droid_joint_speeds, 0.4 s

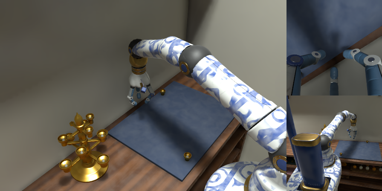R joints 12 67 -7 45 6 69 -39, 677 -162 88, 0 0 -100, 93 37 0, 42, tips 0 -29 146, 25 15 147, -25 14 147. Torso joints 585. Base. Camera 58 525 802, 53 -60 -60, -77 -64 -3

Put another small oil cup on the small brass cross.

[0.01, 0.01, 0.00, -0.01, 0.00, 0.01, -0.01, 0.70, 0.000, 0.000, 0.000, 0.000, 0.000, 0.000, 0.000, 0.000, 0.000, 0.000, 0.000, -0.034, 0.001]
